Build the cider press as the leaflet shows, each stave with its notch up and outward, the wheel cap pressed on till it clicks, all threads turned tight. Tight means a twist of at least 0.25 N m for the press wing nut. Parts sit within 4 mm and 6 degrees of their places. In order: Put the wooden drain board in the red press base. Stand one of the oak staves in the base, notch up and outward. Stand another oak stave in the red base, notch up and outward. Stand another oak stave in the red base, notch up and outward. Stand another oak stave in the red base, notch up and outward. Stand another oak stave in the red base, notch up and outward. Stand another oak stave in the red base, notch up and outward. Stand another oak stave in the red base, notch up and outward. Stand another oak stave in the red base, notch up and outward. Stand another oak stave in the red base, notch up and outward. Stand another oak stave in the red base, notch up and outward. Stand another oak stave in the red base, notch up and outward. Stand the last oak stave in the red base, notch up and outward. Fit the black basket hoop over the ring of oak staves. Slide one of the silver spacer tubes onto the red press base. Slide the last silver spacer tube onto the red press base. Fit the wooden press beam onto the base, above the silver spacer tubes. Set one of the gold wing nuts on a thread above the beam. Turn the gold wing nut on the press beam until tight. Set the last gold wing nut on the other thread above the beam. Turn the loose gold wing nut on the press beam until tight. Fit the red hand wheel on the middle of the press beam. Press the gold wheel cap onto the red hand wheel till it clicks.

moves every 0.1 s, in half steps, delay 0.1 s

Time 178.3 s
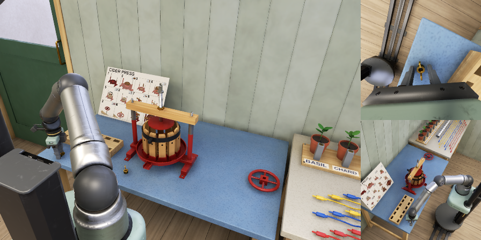C531 R359704510500600500492500600020e412591461

hold
R500496500
R500478500
R504454502
R518424503
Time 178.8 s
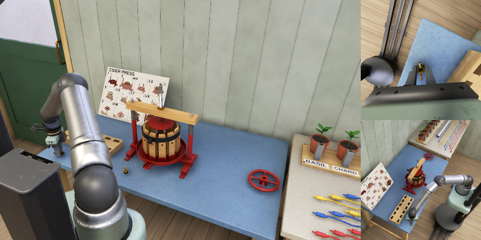C531 R359700510500600500492500600020e413587460

R533406505500502500500
R550400506500504500500
R563404509500506500500
R573408511498506499500
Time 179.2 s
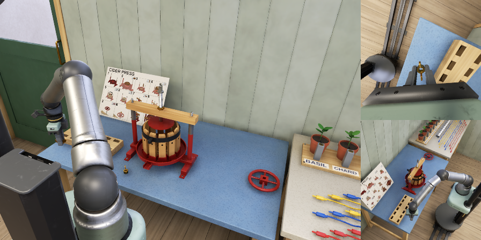C531 R370677512500600501495499600020e423572455

R576412510498504499500
R580416512500506500500
R584420511500506500500
R588424513498506499500
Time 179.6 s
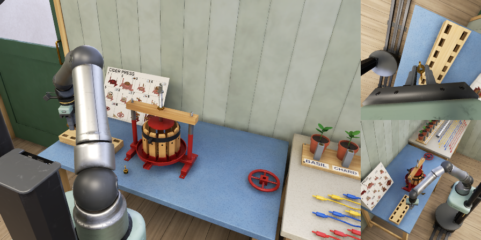C531 R385661514500600501499499600020e435560448

R588424513498506499500
R590426514500506500500
R592430513500506500500
R594432513500506500500
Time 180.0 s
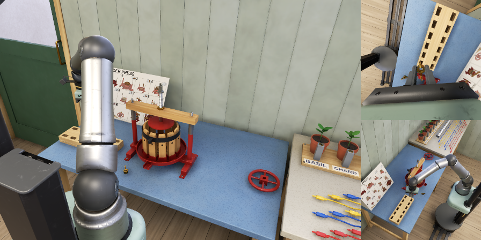C531 R405644518500600500504500600020e446552441

R596434514500508500500
R598436515498508499500
R600442514498508499500
R600450514500508500500
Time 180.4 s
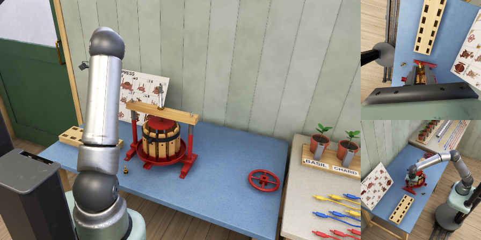C531 R430628521500600500510500599020e454549437

R596460514501506498500
R582482512501504498500
R563504509500504500500
R537524505
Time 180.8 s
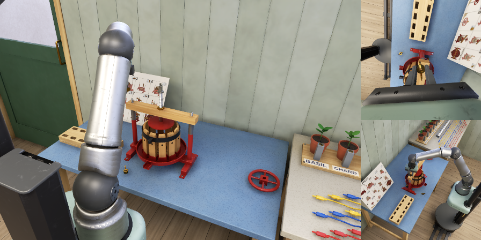C531 R448623524500600500514500599020e460549436

R514536504500502500500
R502528501
R500512500
hold
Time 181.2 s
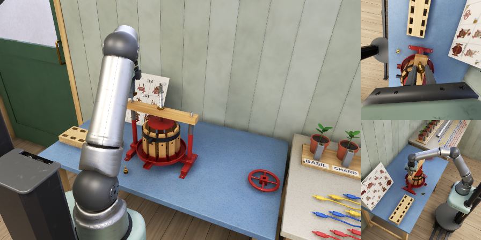C531 R450629524500600500515500599020e461550437

hold
hold
R500502500
R501506498
R503510499
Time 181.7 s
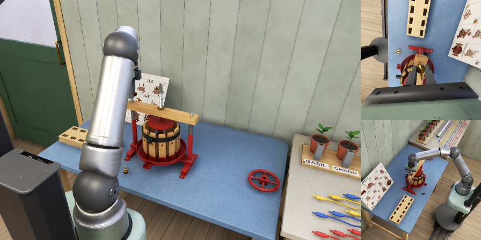C531 R450629524500600500515500599020e461550437

R503514499
R500520500
R500520500500508500500
R500512500500544500500
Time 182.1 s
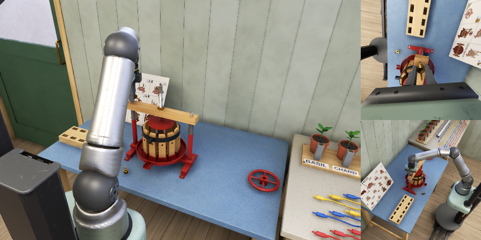C531 R450633524500600500517500598020e461550438

R501502498500584500500
R501500498500600500500
R501500498500602500500
R499500497500604500500
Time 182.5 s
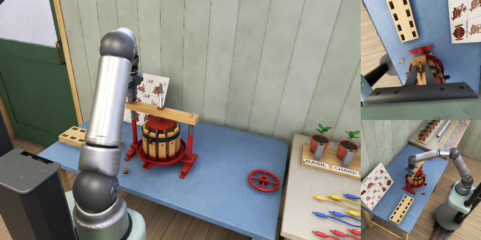C531 R450634524500600500577500564020e457549437

R498500499500598500500
R500496500500560500500
R501492498
hold
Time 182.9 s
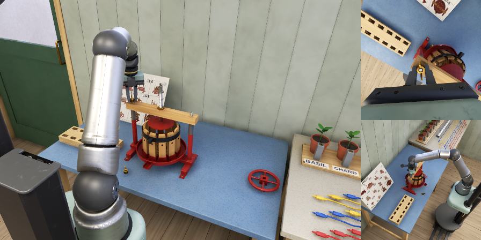C531 R450634524500600500597500522020e454549437

hold
R501492498500500500540
R501492498500500500540
R501492498500500500540
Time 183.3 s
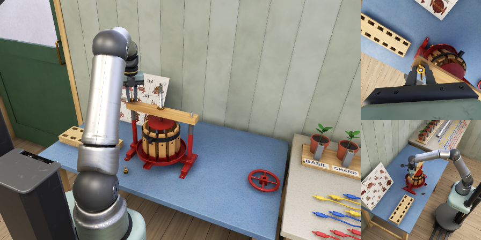C531 R450633524500600500598500522050e454549437

R500500500498500499520
R499502502
hold
hold
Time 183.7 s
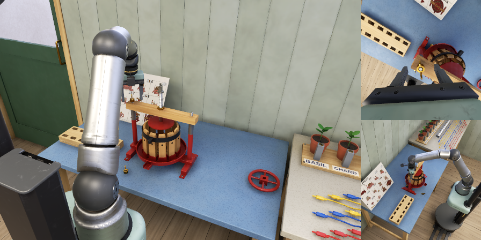C531 R450633524500600500598500522070e454549437

hold
R509496504
R528486516
R534486527500496500500
R522494535500492500500
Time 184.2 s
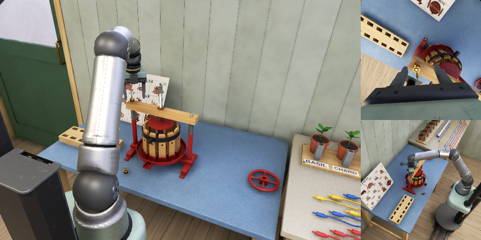C531 R455631527500600499597500523070e456551439

R516500535502488501500
R522500526500486500500
R528500512500486500500
R533500499501486498500
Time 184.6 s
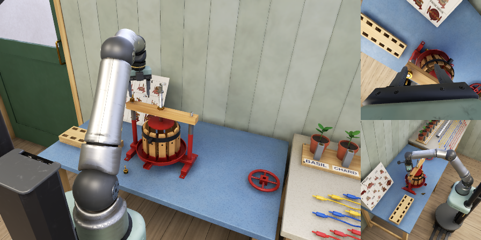C531 R458630533499600499594501533070e458555444

R531500483501486498500
R525500471501486498500
R512500466500486500500
R499500465500486500500
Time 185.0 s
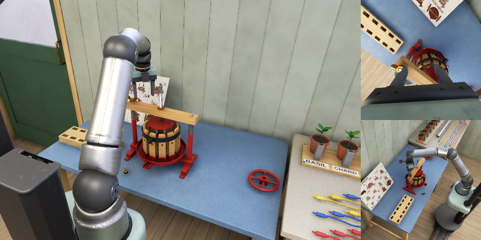C531 R463631527500600500590500543069e460552440

R484500472500486500500
R472500484498486499500
R465500496498484499500
R459500511500484500500
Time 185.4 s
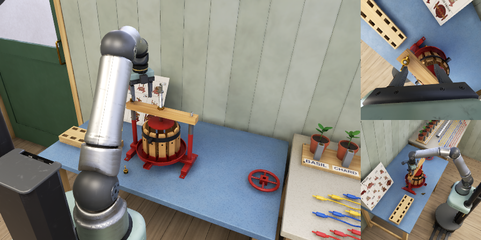C531 R459631524501600500586499552069e459549437

R464500524499486502500
R470502535499486502500
R480502544500486500500
R496500542500486500500
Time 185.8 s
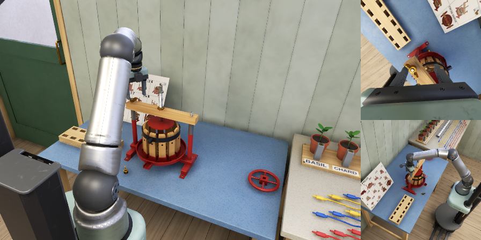C531 R453631531500600500579500561070e457554443

R512500533500488500500
R524500521500488500500
R531500509502486501500
R535502495502486501500
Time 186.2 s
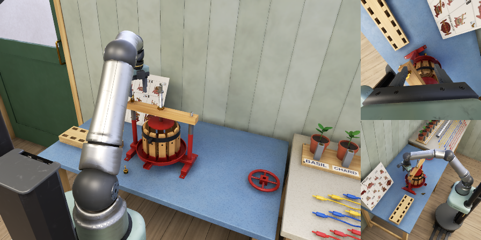C531 R457631536500600500571500570070e459558447

R531500483501486498500
R525500471501486498500
R512500466500486500500
R496500468500486500500
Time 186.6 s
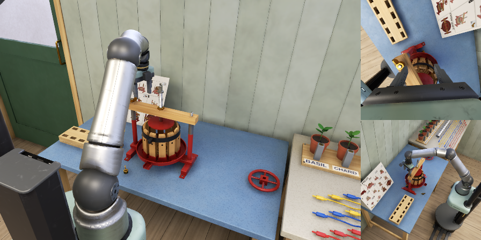C531 R461631531500600500565500576069e462554442

R480500476498486499500
R468500484498486499500
R458500497499486502500
R454500511499486502500
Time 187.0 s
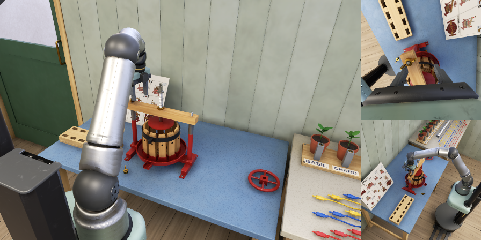C531 R455631528500600500555500583069e461552440

R460500522500486500500
R465500533500486500500
R478502536499486502500
R496502535499486502500
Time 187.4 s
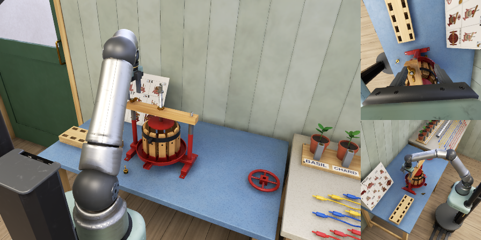C531 R449631534501600500547500588070e458557445

R513500527500488500500
R526500522502488501500
R536500508502486501500
R537500494500486500500
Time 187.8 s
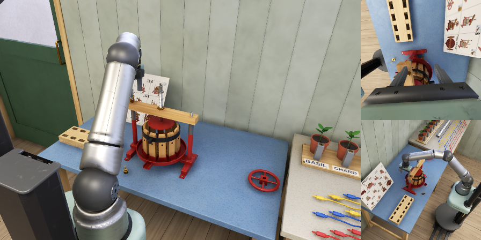C531 R453631538500600500537501593070e461560449

R531500483501486498500
R522500472501486498500
R507500468500486500500
R491500470500486500500
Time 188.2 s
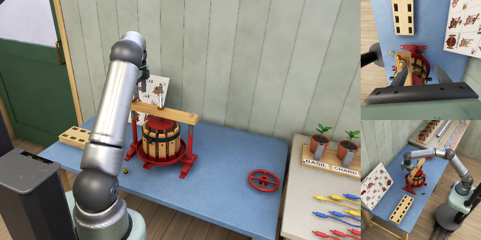C531 R458631533500600501527499596069e463556444

R477500473498486499500
R462500482500486500500
R454500496499486502500
R453500509497486501500
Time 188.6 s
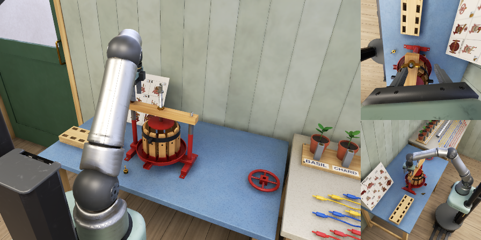C531 R451631530500600500516500599070e462554442

R457500519499486502500
R467502527499486502500
R487502531500488500500
R501502533502488501500
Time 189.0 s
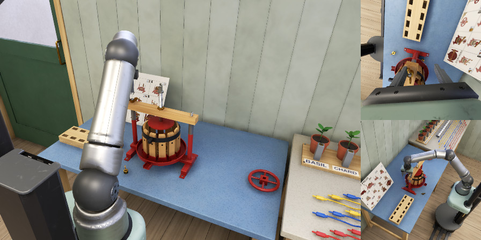C531 R445632535500600499506501600070e459558447

R517500527502486501500
R530500517500486500500
R536500506500486500500
R537500494500486500500
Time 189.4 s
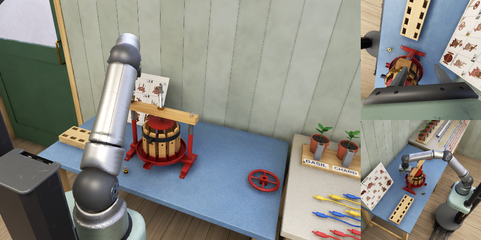C531 R451632538500600500494500600069e462561450

R531502483501486498500
R518500473501486498500
R500500470500486500500
R488500467498486499500
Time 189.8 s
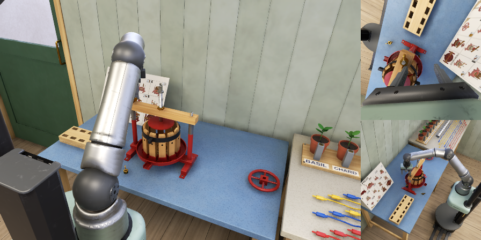C531 R453632534500600500485500599069e464557445

R473500471498486499500
R461500479500486500500
R466500482499490502500
R485500479
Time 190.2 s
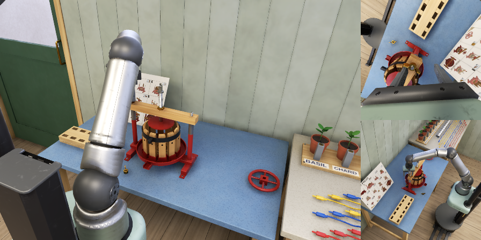C531 R447632529500600500475500597070e463554442

R507500477500500500486
R518498477500500500500
R513500484
R505500493
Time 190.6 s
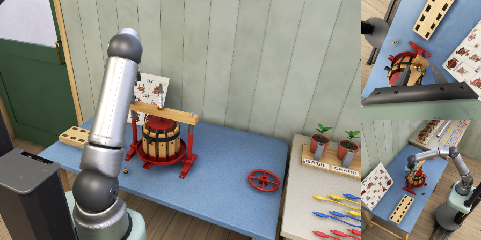C531 R450632524500600500475500597056e464551438

hold
hold
hold
R500512500500494500500
R498520499500488500460
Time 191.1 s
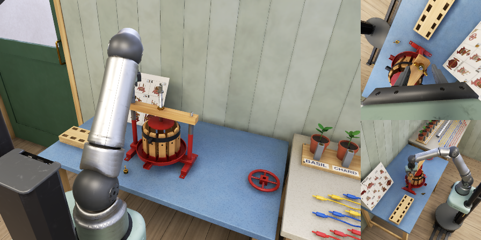C531 R450633524500600500473500596056e464551438

R498514499500490500460
R500502500500496500460
R501500498500500500480
hold
